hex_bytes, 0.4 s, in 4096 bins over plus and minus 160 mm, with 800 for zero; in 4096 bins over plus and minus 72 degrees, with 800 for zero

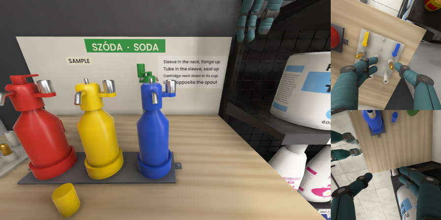R 190 -65 298, -1 100 0, 17 0 99, 59, tips 0 -39 145, 12 38 147, -12 37 147. L -588 146 249, 0 100 -1, -96 0 -30, 36, tips 0 27 145, 12 -26 147, -12 -26 147. Base. Camera 301, 0 37 93, 100 0 0

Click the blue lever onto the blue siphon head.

80080080080080080086C8008008008008008008008008007A29DAB167FF7FB771B69800800800800800800800800800800800800
